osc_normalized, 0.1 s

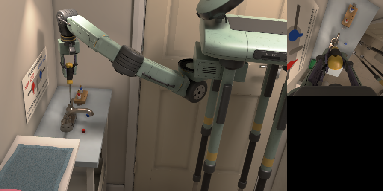R 766 -19 241, 0 0 -100, -88 -47 0, 31. Camera 331 1394 954, 6 -87 -49, -99 -10 6

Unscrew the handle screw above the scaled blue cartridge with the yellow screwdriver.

[-0.001, 0.002, -0.001, 0.001, 0.002, -0.307, 0.64]
